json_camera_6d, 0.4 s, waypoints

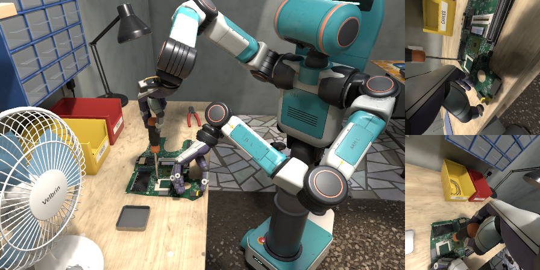R -134 -27 749, 1 88 48, -67 -35 66, 25, tips 15 24 122, 23 63 123, 6 66 122, -8 28 64, -17 31 57. L -30 151 792, 11 99 -7, 98 -12 -18, 45, tips 15 -17 122, 21 -77 123, 4 -78 123, -13 -78 120, -27 -80 107. Camera 1455, 0 -85 -53
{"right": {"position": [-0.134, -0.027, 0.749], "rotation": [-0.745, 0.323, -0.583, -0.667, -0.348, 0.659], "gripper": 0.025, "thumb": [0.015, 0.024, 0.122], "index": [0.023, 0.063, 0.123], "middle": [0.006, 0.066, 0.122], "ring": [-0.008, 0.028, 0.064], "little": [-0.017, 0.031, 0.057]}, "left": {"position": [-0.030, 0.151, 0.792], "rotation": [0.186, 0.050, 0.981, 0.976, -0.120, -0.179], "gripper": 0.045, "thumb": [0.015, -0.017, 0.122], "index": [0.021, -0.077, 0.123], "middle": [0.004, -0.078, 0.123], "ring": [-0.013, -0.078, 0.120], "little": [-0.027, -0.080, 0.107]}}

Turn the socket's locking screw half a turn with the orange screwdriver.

{"right": {"position": [-0.137, -0.026, 0.749], "rotation": [-0.608, 0.394, -0.689, -0.794, -0.279, 0.541], "gripper": 0.010, "thumb": [0.016, 0.045, 0.116], "index": [0.022, 0.053, 0.120], "middle": [0.005, 0.055, 0.118], "ring": [-0.008, 0.028, 0.064], "little": [-0.016, 0.031, 0.058]}, "left": {"position": [-0.030, 0.151, 0.793], "rotation": [0.186, 0.050, 0.981, 0.976, -0.120, -0.179], "gripper": 0.045, "thumb": [0.015, -0.017, 0.122], "index": [0.021, -0.077, 0.123], "middle": [0.004, -0.077, 0.123], "ring": [-0.013, -0.078, 0.120], "little": [-0.027, -0.080, 0.107]}}
